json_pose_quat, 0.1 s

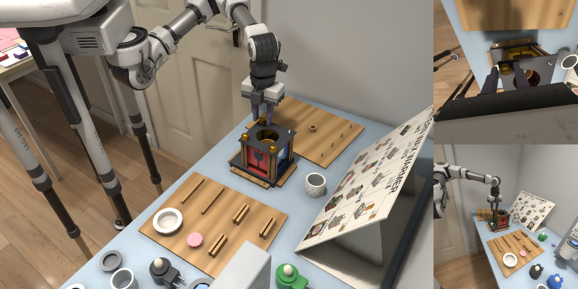R 630 -69 145, 0 0 -100, 91 -42 1, 33. Base. Camera 648 -860 754, -15 73 -66, 99 13 -8
{"arm": {"position": [0.630, -0.069, 0.145], "rotation": [0.003, 0.844, 0.536, 0.001], "gripper": 0.033}, "base": [0.000, 0.000, 0.000]}

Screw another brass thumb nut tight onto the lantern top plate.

{"arm": {"rotation": [0.002, 0.839, 0.545, 0.001]}}
